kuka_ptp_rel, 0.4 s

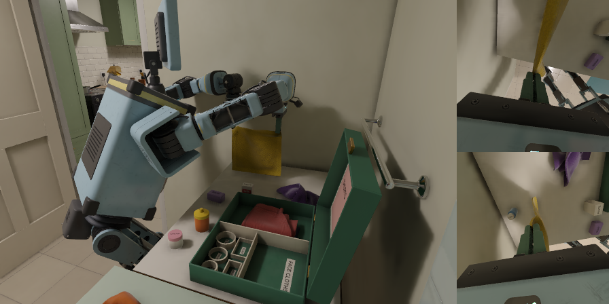R joints 141 25 -108 69 -67 90 96, 608 -187 1048, -1 1 -100, -83 -56 0, 4. L joints 131 11 -85 87 -77 98 23, 483 -5 1051, 0 -1 -100, -82 -58 0, 4. Torso joints 395. Base. Camera -236 -1012 1389, 53 77 -36, 82 -57 0

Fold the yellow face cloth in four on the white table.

R: PTP_REL {A1 0.61, A2 -5.71, A3 1.31, A4 -11.03, A5 1.12, A6 4.53, A7 -4.30}
R: GRIP(5.9)
L: PTP_REL {A1 2.35, A2 -0.01, A3 1.43, A4 -5.42, A5 1.25, A6 3.31, A7 -4.58}
L: GRIP(5.8)
